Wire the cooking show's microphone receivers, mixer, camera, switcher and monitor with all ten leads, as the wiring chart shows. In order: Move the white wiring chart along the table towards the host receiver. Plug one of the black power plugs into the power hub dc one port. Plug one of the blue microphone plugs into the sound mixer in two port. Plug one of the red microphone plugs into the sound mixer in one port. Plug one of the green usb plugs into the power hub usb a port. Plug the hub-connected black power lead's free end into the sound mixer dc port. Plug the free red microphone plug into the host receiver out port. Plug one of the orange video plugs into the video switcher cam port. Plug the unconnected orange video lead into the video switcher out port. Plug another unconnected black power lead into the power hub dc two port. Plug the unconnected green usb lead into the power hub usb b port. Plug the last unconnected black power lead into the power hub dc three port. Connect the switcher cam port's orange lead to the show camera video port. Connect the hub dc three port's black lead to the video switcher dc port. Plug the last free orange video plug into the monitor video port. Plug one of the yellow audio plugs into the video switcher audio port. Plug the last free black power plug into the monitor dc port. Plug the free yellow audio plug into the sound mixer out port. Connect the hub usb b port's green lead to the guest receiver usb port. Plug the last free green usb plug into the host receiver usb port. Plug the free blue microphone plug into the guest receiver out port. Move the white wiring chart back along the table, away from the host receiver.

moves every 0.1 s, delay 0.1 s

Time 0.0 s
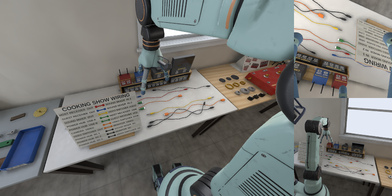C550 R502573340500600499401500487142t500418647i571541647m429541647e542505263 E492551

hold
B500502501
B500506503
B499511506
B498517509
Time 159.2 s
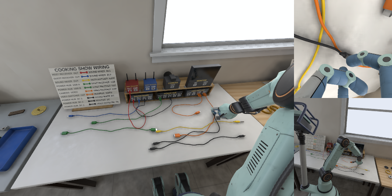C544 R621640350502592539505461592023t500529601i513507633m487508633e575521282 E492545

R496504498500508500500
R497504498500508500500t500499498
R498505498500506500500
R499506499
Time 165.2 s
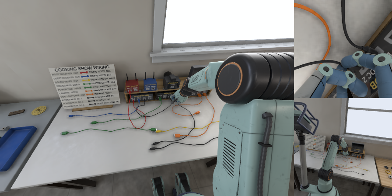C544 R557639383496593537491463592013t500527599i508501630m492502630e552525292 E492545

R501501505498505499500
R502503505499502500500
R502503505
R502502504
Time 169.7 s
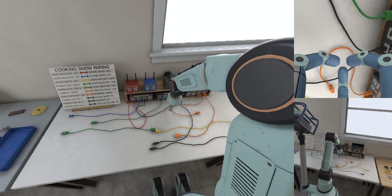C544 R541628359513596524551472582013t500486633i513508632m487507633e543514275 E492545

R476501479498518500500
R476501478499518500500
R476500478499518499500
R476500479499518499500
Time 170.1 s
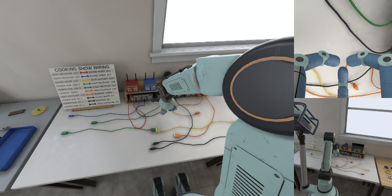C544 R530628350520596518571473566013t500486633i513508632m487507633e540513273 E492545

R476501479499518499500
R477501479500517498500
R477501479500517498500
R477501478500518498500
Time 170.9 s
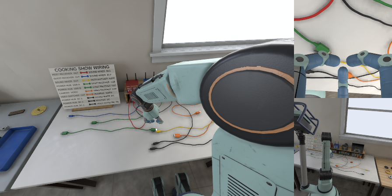C544 R510630331534594506592466521013t500486633i513508632m487507633e530516275 E492545

R484522486502517496500
R490522492502513497500
R496520497501508498500
R499512499
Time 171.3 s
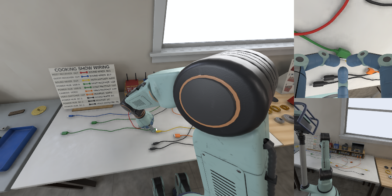C544 R504638326539592500592461499013t500486633i513508632m487507633e523521280 E492545

R500504500500501500500
hold
R500500500
Rt500506503
Rt500509503
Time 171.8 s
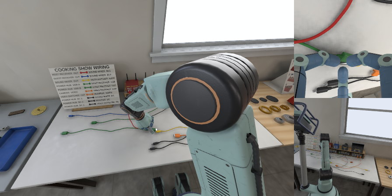C544 R504640326540592499592460497013t500486633i513508632m487507633e522522281 E492545

Rt500515495
Rt500517490
Rt500517489
Rt500515487
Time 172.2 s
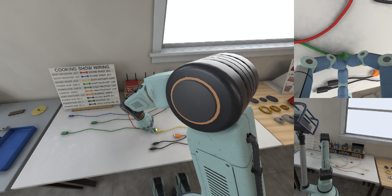C544 R504640326540592499592460498006t500503629i513508633m487508633e522522281 E492545

Rt500514487
Rt500513486
Rt500512485
Rt500510486
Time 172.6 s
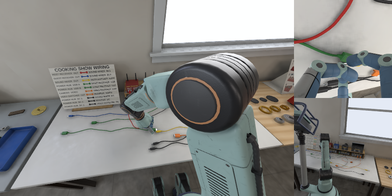C544 R504640326540592499592460498017t500520613i513508633m487508633e522522281 E492545

hold
hold
R499501500
R498503500500501501500
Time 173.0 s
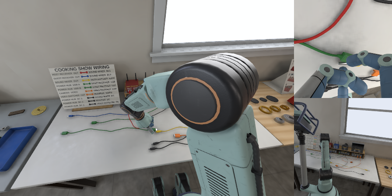C544 R504640326540592499592460498023t500528601i513508633m487508633e522522281 E492545

R497504500t500500501
R496504500
R496504500500501500500
R496504500t500499498
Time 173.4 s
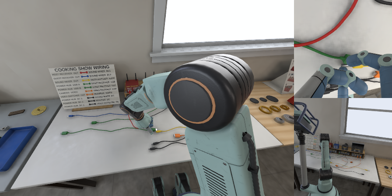C544 R503642326539592499592461497023t500528602i513508633m487507633e521523282 E492545

R497504500t500499497
R499505500
R500506500
R500506500
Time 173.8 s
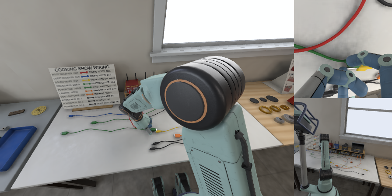C544 R502644326539592499592461496022t500527599i513508633m487507633e520524283 E492545

R500505500t500500501
R500505500
R500506500t500501502
R500500500t500501502
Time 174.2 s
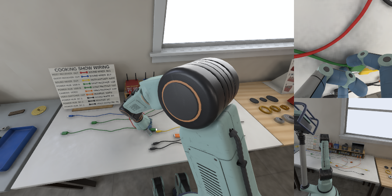C544 R502646326539592499592461496022t500528600i513508632m487508632e519525284 E492545

hold
Rt500499499
Rt500499497
Rt500499498
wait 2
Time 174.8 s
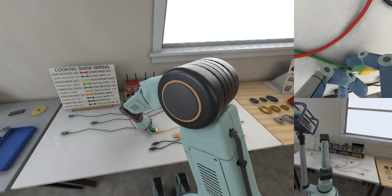C544 R502646325539592499592461496022t500527599i513508632m487507632e519525283 E492545

R504499500t500500501
R507498500t500501501
R505499500t500501501
R502500500t500501502
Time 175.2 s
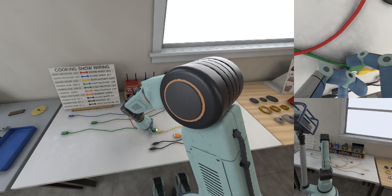C544 R504646325539592499592461496022t500528600i513507632m487507632e520524283 E492545

hold
Rt500499498
Ri494496501m506497501
Rt500499498i492495498m508496498
Ri491495495m509495495
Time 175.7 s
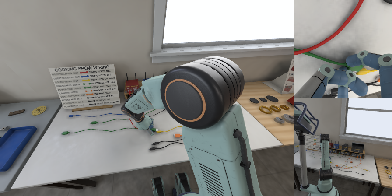C544 R504646325539592499592461496019t500527599i511506633m489506633e520524283 E492545

Ri489495491m510494492
Rt500500501m511495492
Rm510497493
Rt500501502i490499494m509499494
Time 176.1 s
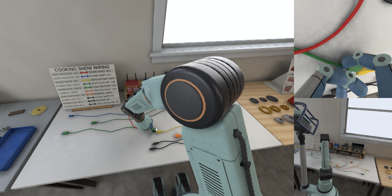C544 R504646325539592499592461496013t500527600i509501631m492501631e520524283 E492545

Rt500501502
hold
hold
R500489500499495502500
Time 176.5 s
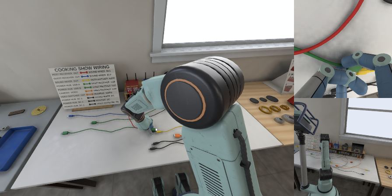C544 R504646325539592499592461496014t500528602i509501631m492501631e520524283 E492545

R501478501498490503500
R504472503498487503500
R505472506498484504500
R507476510498483504500
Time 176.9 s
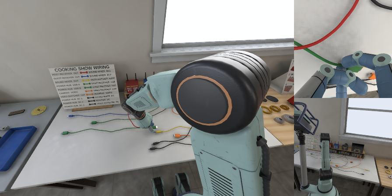C544 R505636327535594502593465512014t500529602i509501631m492501631e527518276 E492545

R509482512498483503500
R510487515498483502500
R512491517499483502500
R513494519500483503500
